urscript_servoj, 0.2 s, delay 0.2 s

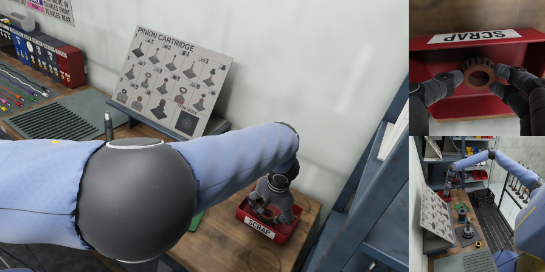R joints 107 33 -125 78 -49 17 22, 990 -250 37, 22 19 -96, -48 87 6, 42, tips 0 -32 176, 15 34 178, -15 31 178. Torso joints 673. Base. Camera 528 -716 744, 33 74 -59, 94 -33 11
servoj([1.8654, 0.5688, -2.1873, 1.3670, -0.8611, 0.2882, 0.3898])
rq_move(185)
set_thumb([0.000, -0.032, 0.176])
set_index([0.015, 0.034, 0.178])
set_middle([-0.015, 0.031, 0.178])
set_torso([0.673])
set_base([0.000, 0.000, 0.0000])

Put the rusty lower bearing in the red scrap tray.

servoj([1.8520, 0.5706, -2.1851, 1.3659, -0.8527, 0.2772, 0.3872])
rq_move(210)
set_thumb([0.000, 0.003, 0.162])
set_index([0.015, 0.004, 0.169])
set_middle([-0.015, 0.002, 0.167])
set_base([0.000, 0.000, 0.0002])
